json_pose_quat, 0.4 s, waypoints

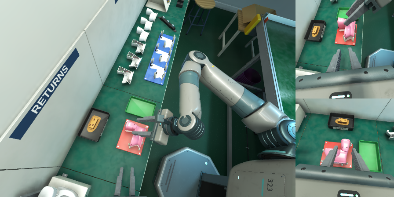R 573 -103 93, 64 9 -77, 9 -100 -4, 52. L 540 78 119, 22 -57 -79, -93 -36 0, 28. Base. Camera 547 45 699, 6 -44 -90, -92 -37 13
{"right": {"position": [0.573, -0.103, 0.093], "rotation": [0.035, -0.939, -0.033, -0.340], "gripper": 0.052}, "left": {"position": [0.540, 0.078, 0.119], "rotation": [0.185, 0.781, -0.534, 0.266], "gripper": 0.028}, "base": [0.000, 0.000, 0.000]}

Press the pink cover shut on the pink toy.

{"right": {"position": [0.575, -0.102, 0.111], "rotation": [0.017, -0.947, -0.052, -0.316]}, "left": {"position": [0.541, 0.078, 0.120]}}
